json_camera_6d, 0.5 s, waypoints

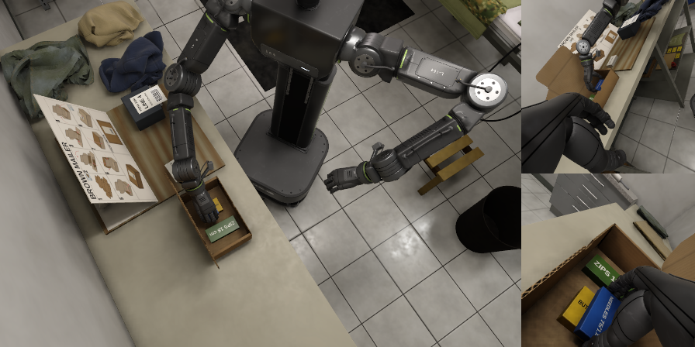R -175 122 1370, -3 35 94, 52 81 -28, 64, tips 13 -1 105, 17 78 107, 4 73 105, -10 73 102, -23 74 91. L 241 27 1231, -4 35 94, 100 1 4, 30, tips 13 -18 104, 18 -61 106, 3 -61 105, -10 -61 102, -23 -63 92. Base. Camera 2189, 3 -35 -94
{"right": {"position": [-0.175, 0.122, 1.370], "rotation": [0.856, -0.475, 0.205, 0.517, 0.808, -0.283], "gripper": 0.064, "thumb": [0.013, -0.001, 0.105], "index": [0.017, 0.078, 0.107], "middle": [0.004, 0.073, 0.105], "ring": [-0.010, 0.073, 0.102], "little": [-0.023, 0.074, 0.091]}, "left": {"position": [0.241, 0.027, 1.231], "rotation": [-0.004, -0.938, 0.347, 0.999, 0.009, 0.037], "gripper": 0.030, "thumb": [0.013, -0.018, 0.104], "index": [0.018, -0.061, 0.106], "middle": [0.003, -0.061, 0.105], "ring": [-0.010, -0.061, 0.102], "little": [-0.023, -0.063, 0.092]}, "base": [0.000, 0.000, 0.000]}

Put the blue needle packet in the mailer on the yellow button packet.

{"right": {"position": [-0.176, 0.121, 1.371], "rotation": [0.855, -0.475, 0.208, 0.518, 0.807, -0.283], "gripper": 0.065, "thumb": [0.013, -0.003, 0.106], "index": [0.017, 0.076, 0.107], "middle": [0.004, 0.074, 0.105], "ring": [-0.010, 0.075, 0.102], "little": [-0.023, 0.075, 0.091]}, "left": {"position": [0.241, 0.027, 1.231], "rotation": [-0.004, -0.938, 0.347, 0.999, 0.009, 0.037], "gripper": 0.030, "thumb": [0.013, -0.018, 0.104], "index": [0.018, -0.060, 0.106], "middle": [0.003, -0.061, 0.105], "ring": [-0.010, -0.061, 0.102], "little": [-0.023, -0.063, 0.092]}, "base": [0.000, 0.000, 0.000]}
